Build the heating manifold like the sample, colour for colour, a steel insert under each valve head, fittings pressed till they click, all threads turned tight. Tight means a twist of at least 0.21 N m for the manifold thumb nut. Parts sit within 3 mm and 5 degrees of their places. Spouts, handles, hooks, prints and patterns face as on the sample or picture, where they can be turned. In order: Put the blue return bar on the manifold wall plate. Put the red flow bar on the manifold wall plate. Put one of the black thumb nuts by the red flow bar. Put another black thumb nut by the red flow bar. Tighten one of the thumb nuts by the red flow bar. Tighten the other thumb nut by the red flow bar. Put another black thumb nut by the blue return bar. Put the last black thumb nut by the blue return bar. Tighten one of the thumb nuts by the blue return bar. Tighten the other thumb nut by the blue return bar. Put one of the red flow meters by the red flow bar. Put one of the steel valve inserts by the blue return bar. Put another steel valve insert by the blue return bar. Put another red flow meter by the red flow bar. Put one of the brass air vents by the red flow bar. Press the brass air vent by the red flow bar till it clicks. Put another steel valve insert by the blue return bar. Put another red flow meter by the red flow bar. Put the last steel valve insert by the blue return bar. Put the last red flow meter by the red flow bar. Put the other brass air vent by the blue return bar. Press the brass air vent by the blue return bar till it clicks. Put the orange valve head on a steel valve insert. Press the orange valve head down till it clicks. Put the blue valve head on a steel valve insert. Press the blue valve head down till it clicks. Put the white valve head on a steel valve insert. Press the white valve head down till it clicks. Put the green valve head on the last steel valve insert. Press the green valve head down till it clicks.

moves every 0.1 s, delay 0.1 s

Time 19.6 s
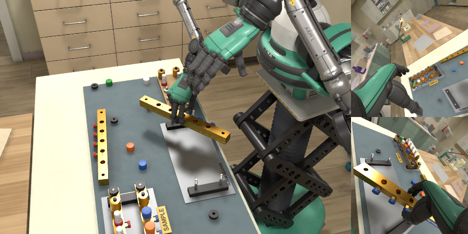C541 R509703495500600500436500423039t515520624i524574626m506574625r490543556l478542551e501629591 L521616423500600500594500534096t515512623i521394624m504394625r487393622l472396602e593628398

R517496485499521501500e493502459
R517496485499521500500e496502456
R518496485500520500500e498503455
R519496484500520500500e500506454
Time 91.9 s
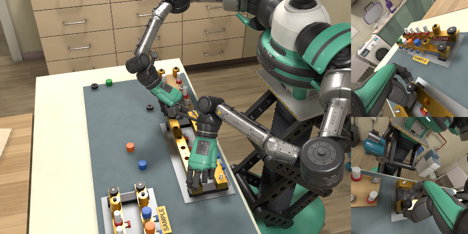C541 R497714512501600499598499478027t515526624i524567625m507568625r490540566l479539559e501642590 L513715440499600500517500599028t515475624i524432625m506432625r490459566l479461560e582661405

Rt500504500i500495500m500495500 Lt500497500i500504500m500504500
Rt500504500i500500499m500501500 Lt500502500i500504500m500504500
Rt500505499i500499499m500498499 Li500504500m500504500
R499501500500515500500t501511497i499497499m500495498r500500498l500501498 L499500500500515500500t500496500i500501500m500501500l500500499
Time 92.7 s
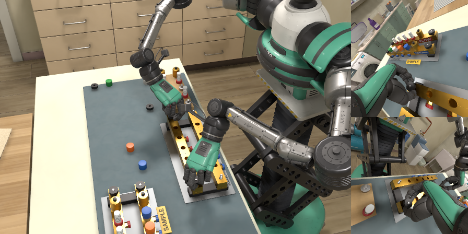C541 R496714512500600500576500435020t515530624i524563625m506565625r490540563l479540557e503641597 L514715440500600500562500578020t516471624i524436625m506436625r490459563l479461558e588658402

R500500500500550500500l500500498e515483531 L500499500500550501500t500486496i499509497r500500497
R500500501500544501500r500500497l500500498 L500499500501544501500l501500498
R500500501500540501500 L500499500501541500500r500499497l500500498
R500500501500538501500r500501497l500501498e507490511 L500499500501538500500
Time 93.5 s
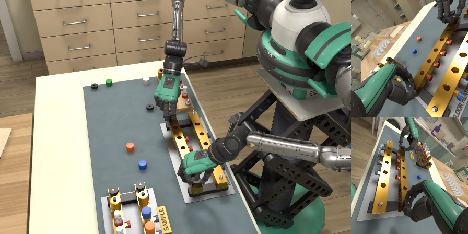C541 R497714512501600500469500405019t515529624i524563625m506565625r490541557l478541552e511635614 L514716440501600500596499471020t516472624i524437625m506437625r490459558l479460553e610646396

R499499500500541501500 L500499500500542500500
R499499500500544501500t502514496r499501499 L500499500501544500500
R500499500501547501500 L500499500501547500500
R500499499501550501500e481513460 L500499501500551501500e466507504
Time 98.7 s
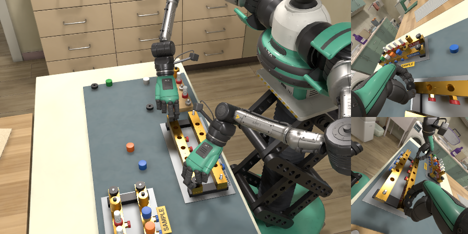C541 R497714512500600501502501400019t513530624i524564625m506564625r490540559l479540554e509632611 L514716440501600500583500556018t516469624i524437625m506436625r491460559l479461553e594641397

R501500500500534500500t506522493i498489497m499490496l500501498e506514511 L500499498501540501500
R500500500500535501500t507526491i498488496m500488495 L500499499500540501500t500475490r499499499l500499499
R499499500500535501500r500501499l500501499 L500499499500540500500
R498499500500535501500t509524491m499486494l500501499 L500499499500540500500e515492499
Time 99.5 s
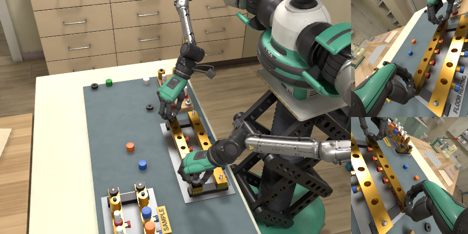C541 R498714511500600500422500438017t511531624i524561624m507567625r490542556l478541551e508642609 L515716439501600500588499453018t517469624i524437625m506436625r490457556l478458551e607637395

R498499501500534501500 L499499500500539500500e486508501
R498499501500536501500 L499499501500541501500t497476490
R498499501501540500500t514524491m499484493r500501500e486510463 L499499501501546501500
R498499501501543500500t516524491 L500499501501550501500
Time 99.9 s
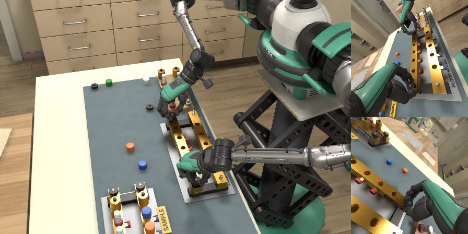C541 R498714511500600499402500481016t508532623i525559624m506567625r490543556l478542551e504646598 L514716439500600499550499413017t521469624i524436626m506437624r490457556l478458551e599640396

R498499502501534500500 L500499502501539500500t492476490i498515495m500509496
Rt519525490m499483493 L500498503500520500500
R499499504501506500500t513526490i497493498m499481492 L501498503t489476491i498516495m501507497
Rt506524490m499481492
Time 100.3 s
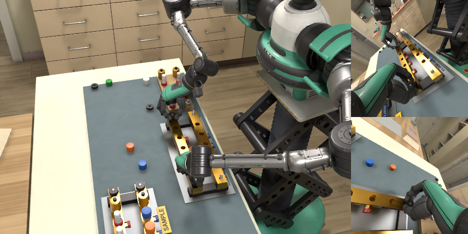C541 R497715510500600499401500510002t526543620i523555623m506565625r490543556l478542551e501650590 L514716439500600500517500401016t522468624i524436626m505439624r490457556l478458551e592642398

Rt493513495i498494498m500486495
R503499506501500499500t494508497i499494498 L502498503500500500500t494484495i498510497m501504498
R505500505501497499500t493498501i500500499m500495498r500498502l500499501 L502498502500497500500t498496499i499502500m500501500
R505500505501491499500t490483505i501510501m499504500r500499504l501498505 L502499502499490500500t501500500i500499500m500499500
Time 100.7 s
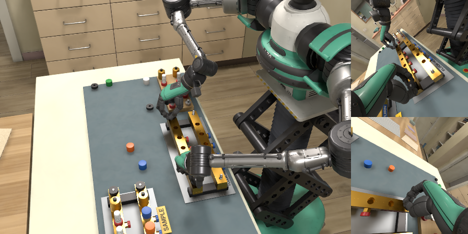C541 R496714510499600499400500510000t527548619i523557624m507563625r490543556l478541551e501649590 L513716439501600501519501402017t522470624i525435626m505439624r490457556l478458551e592642398

R504500505501479499500t489474505i501515501m499509500r500498509e504490519 L502499502499473500500t500501500i500498500m500498500
R504500505501470499500t488471506m500510501l501499507e507486528 L502499502499459500500i500498500m500497500
R505502505501467499500t485468505i500507501m500507501r500499505e510489531 L502499501499455500500t500501499i500497500m500497500
R505504506501469499500t484470503m500502500r500500502e511491530 L501499501499458501500t499506499i499493499m500492500r500501502l500501501
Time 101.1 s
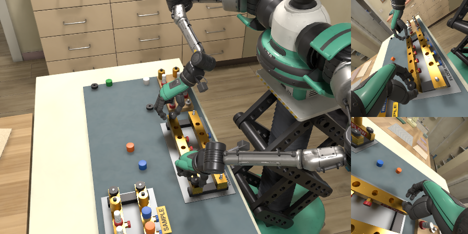C541 R497714511500600500403500476032t519525624i524571625m506572626r490541565l479539558e504645599 L514716439501600500561499421023t522472624i525433626m505435624r490457556l478458551e602640396

R501502503500470500500t491489500 L500500501500461501500t496507500m501491500r500503503l501503503
R500500501500472499500t500503500r500500501 L499500501501463500500t495505501i499497500m501494501r500502506l501502505
R500500500500473499500t504508501 L500500500501464500500t495502501m501498501r500501504
R500499500500473499500t504505500i500498500m500499500 L500499500500463500500t496498500r500500507l500500506e507508500
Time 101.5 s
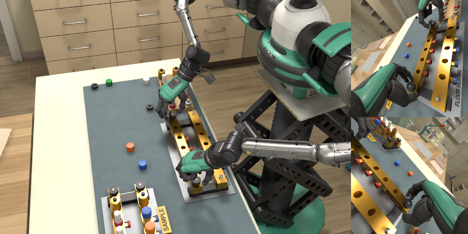C541 R497714512500600500420500440040t513517624i524572626m506572625r490541566l479539559e508642609 L514716440501600500592499462036t517478625i524427626m506427625r490460561l479461555e608639396

R500500501500470500500t502506500i500495500m500495500 L500499500499459500500t498494500i500506500m500504500e501516501
R500500501500467500500t501506500i500495500 L499500500499454500500i500506500m500505500e493520501
R500500501500471500500t500505500i500494500m500495500 L498499499500459501500t500495500i500506500m500505500
R499499500500483500500t500504500i500494500m500495500 L498499499500476501500t500495500i500506500m500505500
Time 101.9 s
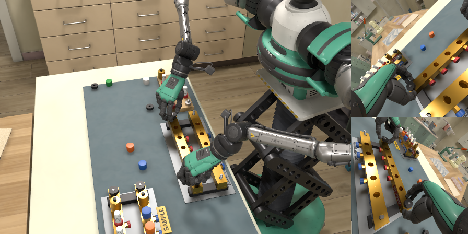C541 R497714512500600500451500413028t515524624i524567626m506567625r490541566l479539559e511639614 L514716440500600501598500518025t515473625i524433626m506432625r490460566l478461559e606646396

Rt500504500i500494500m500495500 Lt500498500i500506500m500505500
Rt500504500i500496500m500495500 Lt500500499i500506500m500505500
Rt500505500i500500499m501500500 Lt500500499i500502499m500505500
Rt501509498i499493498m500496498r500500499 Lt500488497i499506498m500504498r500500499l500500499
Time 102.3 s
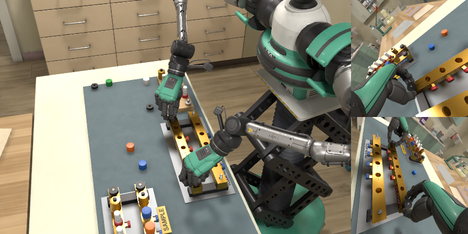C541 R497714512499600500456500410022t515526625i524563626m506563626r490541566l479539559e511638614 L514715440500600500597500525022t515474625i524438626m506436626r490460566l478461560e605646396

Rt502520494i498488496m500491496r500500497l500500497 Lt502475493i498511496m500508496r500500497l501500497
Rt502521493i498487496m499489495l501500497 L501499500t503465487i497516494m499512493
R501500500t502521493i498486496m499488496r500500497 Lt503467487m499513494r500500497
Rr500500497l501501498 Li497516494m499514494r500500497l501500498
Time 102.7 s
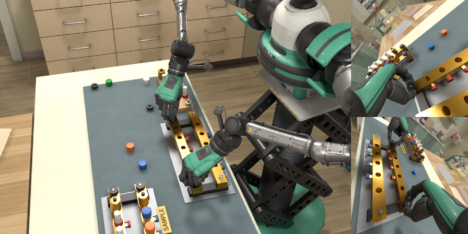C541 R497714512500600500455500410019t515529624i524563626m506563625r490540563l479539557e511638614 L514716440500600500597500525018t515471624i524439625m506437625r490460563l479461557e605646396

Rm500489496l500500498 Ll500500498
Rt503521493r500500497l500500498 Lr500500497l500500498
Rt504525492i497486495m500488495r500500497l500500498 Lr500500497l500500498
R501500501500502499500t504529489i497483494m499486494l500501498 L500499499500502500500
R501500501500516499500t504530488m499485493r500501497l500501498 L500500500500516500500r500499497l500499498
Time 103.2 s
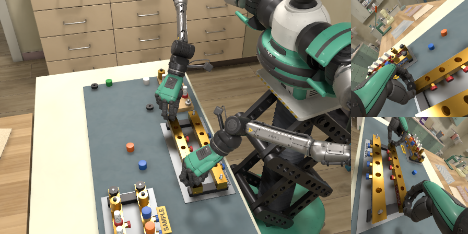C541 R497714512500600500455500411019t514529624i524562626m506562625r490540559l479540554e511638614 L514716440500600500597500525017t515471624i524439625m505437625r491460559l479461554e605646396

R501500500500534500500i496483493l500501498e495516491 L501500500500533499500
R501500500500544501500t506529489 L501500500500543500500
R500500500500544501500 L501500500500543501500t499470488i497518493r499499499l500499499
R499499500500541501500t514529489i497485494m500483492r499501499l500501499 L501500501501541501500t495471488m501511495l500499499e500492499
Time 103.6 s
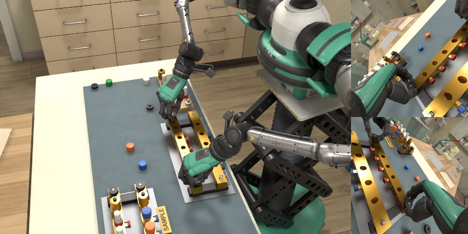C541 R498714511501600500422500438017t506530623i524560625m505564626r490541557l478541552e508645609 L514716439501600500598499481016t522469624i524437626m505439624r491459557l479460552e610644396

R499499501500541501500t517530489m500482492 L501500501500541500500t491471488i497520492r499499499
R499499502501542501500t516530488i498489496m499481491r500501499e485510461 L501499502500542500500t487473488i498522492r500499499l500499499
R499499503501543501500e487507458 L502499502500543500500t483473488i498522492m500507496r500498499
R499499504501533501500t517530488i498492497m497479490r500501499 L502499503501533500500t479474488i499520493
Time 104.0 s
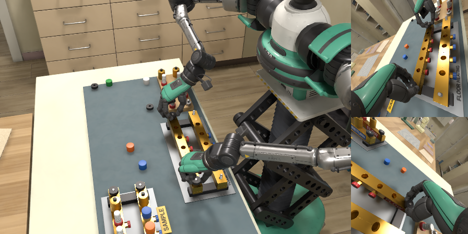C541 R498715511500600499402500481016t507530623i523556624m508566626r490542556l478542551e504649598 L514716439500600499579499438013t530467623i522435626m505442624r490458556l478459551e607642396

R500499504501518500500 L502499503501518500500t479474489i496522492
R500499505i498492497m500475489
Rt506526489m501474488 Lt481474489i497525491
Rt497515494i498492497m500474488
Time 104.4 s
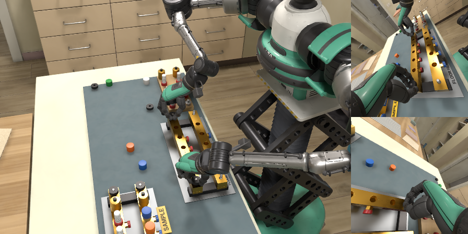C541 R497715510500600500401500510002t524541621i523552623m507565626r490543555l478542551e502650590 L513716438500600501558501419013t526467623i523434626m504444623r490457556l478458551e602643396

Rt497511496i499495498m499481492 Lt492481493i498518494m501503498
R502498506t500504499i500499500m503494498 L503498504t496494499i498504499m500501500
Rt501501499i501502500m503502500 Lt501500500i498499500m500499500
R502498505500501500500t500500499i500502500m501502500 Lt500501500i499498500m500498500
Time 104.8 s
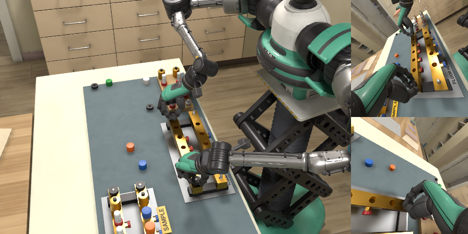C541 R497714510500600500401500511004t524540622i523552624m506565626r490543555l478542551e502650590 L513716438500600500558500418014t526468624i525433627m504444623r490457556l478458551e602643396

R501496505t500499499i500502499m501502499 L503496504t499502500i499498500m500497500
R500488504t499498500i500503500m501501499 L502488504i499498500m500497500
R500480504t498492502i501510501m500504499r500499502l500499501 L502480504t497506500i499496499m500491500r500501502l500501501
R500476503t494485503i499516501m500507499r500499504l500498504 L502475504t494508500i499495499m501487501r500502504l500502504
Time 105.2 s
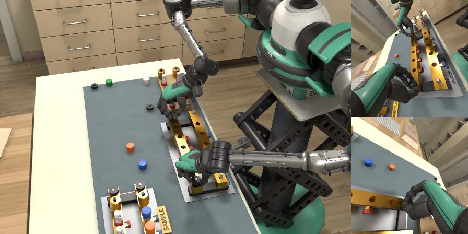C541 R497712511500600500401500512009t524538621i524556624m507569626r490543556l478542551e502649591 L513713439500600500557500418020t526470624i524430627m504440624r490457556l478458551e603642396

R500478501t493486502m499504499r500498507l501497504e498488501 L502478501t492507500i500497499m502489501r500504505l501503504
R500487499t494490502i499508501m499500500l501499505 L500487499t493504500i500500499m502494501r500502506l501501505
R500495499 L500496499t495502501r500500504
Rt498498500r500500502l500500503 Lt497501500i500501500r500499503l500500503
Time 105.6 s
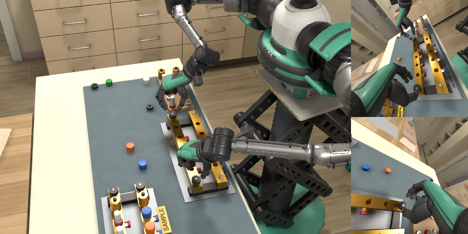C541 R497705512500600500401500512034t517523624i523572625m506573625r490541562l478539556e501646591 L514706440500600500557500418034t518478624i523427625m506428625r490460562l478461556e604641396

Rt498499500r500500502 Lr500500502
Rr500500502l500500502 Lr500500502l500500502
Rr500500502 Lt499500500r500500502 B496502500
Rl501500501 Ll501500501 B484507500
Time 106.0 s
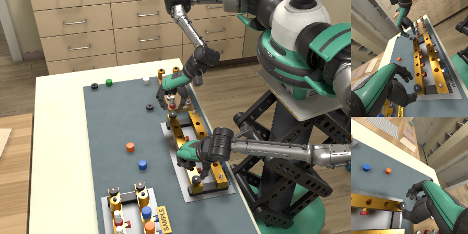C541 R497705512500600500401500511035t515522624i523572626m506572626r490541565l478539558e502646591 L514706440500600500557500418035t516478624i523428625m506428625r490460565l478461559e604641396

B470512500
B461516500
B460517500
B466514500
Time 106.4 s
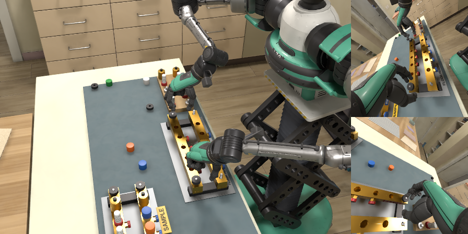C541 R510705511500600500401500511035t515522624i523572626m506572626r490541566l479539559e516646590 L527706439500600500557500418035t515478624i523428625m506428625r490459566l479461559e619641395

B480508500
hold
hold
hold
